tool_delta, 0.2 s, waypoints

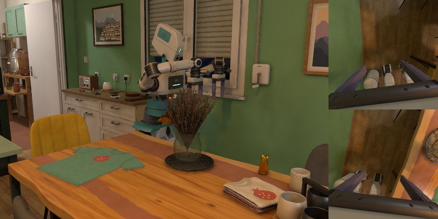R 200 341 1902, 0 100 0, -58 0 -82, 128. L 396 341 2162, 0 100 0, -58 0 -82, 128. Base. Camera 1342, 0 20 98, 100 0 0

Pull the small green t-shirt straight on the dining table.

R499500499500500500500 L499500500500500500500 B534499462
